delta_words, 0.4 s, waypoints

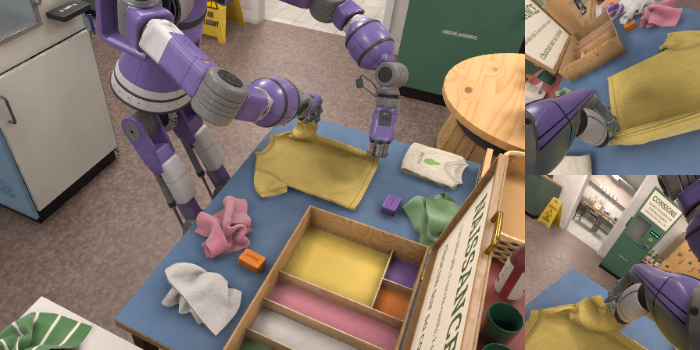R 135 810 1154, 11 97 22, 44 -25 86, 0, tips 18 49 121, 23 59 126, 5 53 124, -12 50 122. L 320 842 1051, 3 99 16, 19 -16 97, 0, tips 15 -56 118, 23 -56 125, 4 -49 121, -12 -51 122. Base. Camera 1699, 0 66 75, 100 0 0

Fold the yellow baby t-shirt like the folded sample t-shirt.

R left 3 near 5 tipaway 1 ccw 1t503529481i496472487m500490494r500500500 L left 2 near 3 tipaway 0t500514506i498501500m500495504r500503500 B500500500
